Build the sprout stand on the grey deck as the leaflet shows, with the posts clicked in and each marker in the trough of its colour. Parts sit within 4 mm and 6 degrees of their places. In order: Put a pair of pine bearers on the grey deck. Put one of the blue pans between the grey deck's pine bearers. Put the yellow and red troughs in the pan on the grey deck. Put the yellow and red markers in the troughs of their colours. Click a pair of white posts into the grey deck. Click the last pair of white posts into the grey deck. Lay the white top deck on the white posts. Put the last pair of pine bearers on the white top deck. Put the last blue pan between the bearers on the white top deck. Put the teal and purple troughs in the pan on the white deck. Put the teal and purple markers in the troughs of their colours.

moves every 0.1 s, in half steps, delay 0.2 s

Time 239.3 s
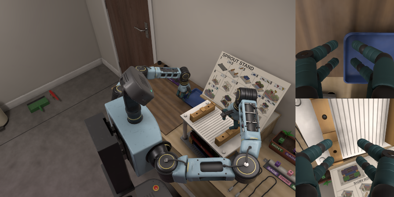C544 R576726433491598519464479591042t518471631i519529631m481529631r481471631e561692351 L532793549500600500580500561022t519519631i519481631m481481631r481519631e461717529

L517542475
L508544488
L500536494500500498500e514514490
L498522496e510504494
hold
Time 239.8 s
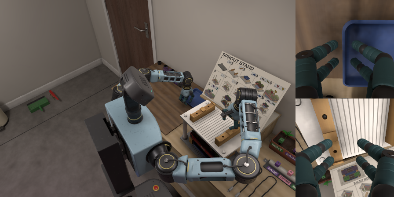C544 R576726433491598519464479591042t518471631i519529631m481529631r481471631e561692351 L536800544500600500580500560022t519519631i519481631m481481631r481519631e465721526

hold
Lt500495500i500505500m500505500r500495500
hold
Lt500495500i500505500m500505500r500495500
Lt500495500i500505500m500505500r500495500
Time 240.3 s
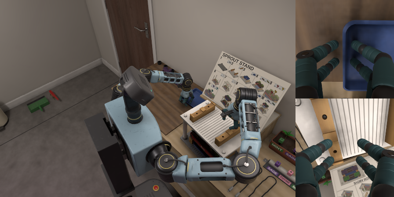C544 R576726433491598519464479591042t518471631i519529631m481529631r481471631e561692351 L536802544500600500580500560015t519516631i519484631m481484631r481516631e466721526

Lt500495500i500505500m500505500r500495500
Lt500495500i500505500m500505500r500495500
Lt500495500i500505500m500505500r500495500
Lt500495500i500505500m500505500r500495500
Lt500499500i500505500m500505500r500495500
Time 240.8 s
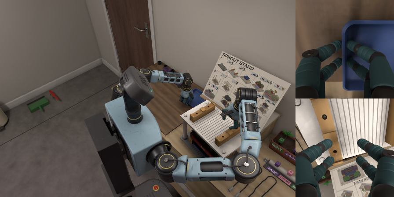C544 R576726433491598519464479591042t518471631i519529631m481529631r481471631e561692351 L536802544500600500580500561002t519509631i519491631m481491631r481509631e466721526

Lt500494497i500510495m500509496r500491496
R498496498 L498498500t500483490i500526483m500525484r500475484
R498482498 L498482500t500474482i500538469m500537470r500463470
R498462498 L498462498t500473481i500539467m500539467r500461467
R498442498 L494436496i500539467r500462468
R498432498 L484420494
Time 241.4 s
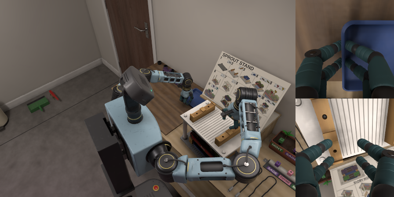C544 R576724433491598519464479591042t518471631i519529631m481529631r481471631e561691351 L536800544500600500580500561000t519506630i519494631m481494631r481506630e465720527

R498434498 L464410489
R498444498 L443406482t500474483
R496466498 L429404474
L425402468
R498494498 L427400460
